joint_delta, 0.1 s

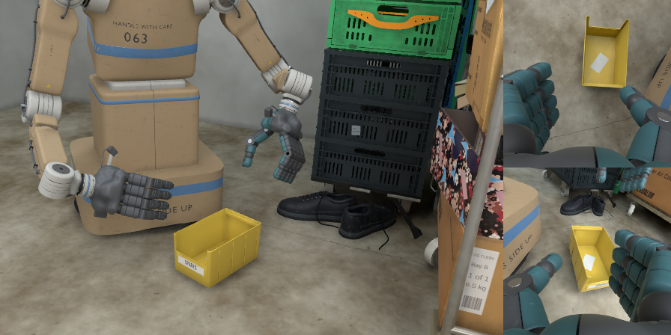R joints 25 18 78 87 -87 -27, 466 -80 242, -8 94 -35, 96 16 23, 81, tips 0 -55 181, 43 52 184, 14 52 183, -14 52 184, -43 52 183. L joints 17 41 116 59 -82 53, 502 256 307, 18 -42 -89, -86 -50 6, 106, tips 0 68 180, 43 -64 183, 14 -64 183, -14 -64 183, -43 -64 183. Torso joints 45. Camera 1664 -363 828, -83 41 -37, 42 91 5

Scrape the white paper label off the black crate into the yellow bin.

done
